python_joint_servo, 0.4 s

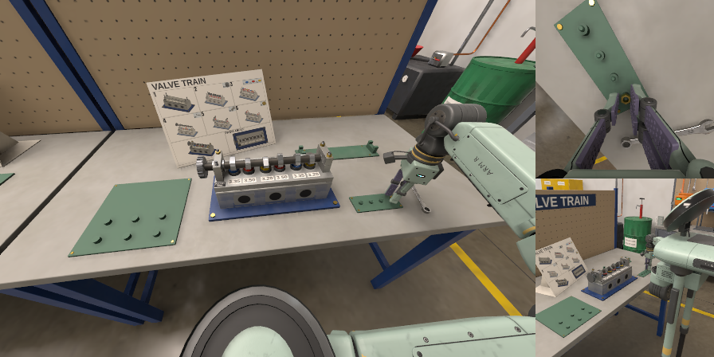R joints 101 103 -83 90 -77 97 -69, 542 -444 33, 0 0 -100, 87 -50 0, 16. Torso joints 586. Base. Head -7 45. Camera 237 -10 459, 70 -9 -70, -12 -99 0
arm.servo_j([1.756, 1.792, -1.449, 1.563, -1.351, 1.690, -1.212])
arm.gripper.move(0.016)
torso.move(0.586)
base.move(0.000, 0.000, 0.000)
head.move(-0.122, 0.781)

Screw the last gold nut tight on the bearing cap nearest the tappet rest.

arm.gripper.move(0.008)
head.move(-0.121, 0.781)
